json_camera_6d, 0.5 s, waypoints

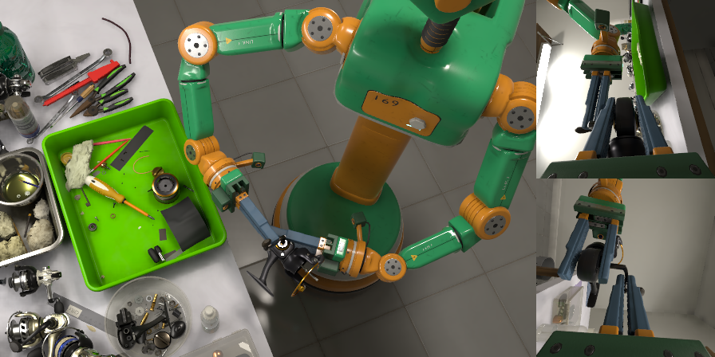R 6 108 1155, 59 72 -37, 7 -50 -86, 4. L 9 107 1215, -96 -26 6, -6 40 91, 32. Camera 1261, 6 -40 -92
{"right": {"position": [0.006, 0.108, 1.155], "rotation": [0.806, -0.481, 0.344, 0.070, -0.501, -0.862], "gripper": 0.004}, "left": {"position": [0.009, 0.107, 1.215], "rotation": [0.266, -0.877, 0.399, -0.055, 0.400, 0.915], "gripper": 0.032}}

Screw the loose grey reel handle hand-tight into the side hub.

{"right": {"position": [0.007, 0.105, 1.159], "rotation": [0.881, -0.360, 0.307, 0.091, -0.508, -0.857], "gripper": 0.000}, "left": {"position": [0.009, 0.107, 1.214], "rotation": [0.265, -0.877, 0.402, -0.057, 0.401, 0.914], "gripper": 0.022}}
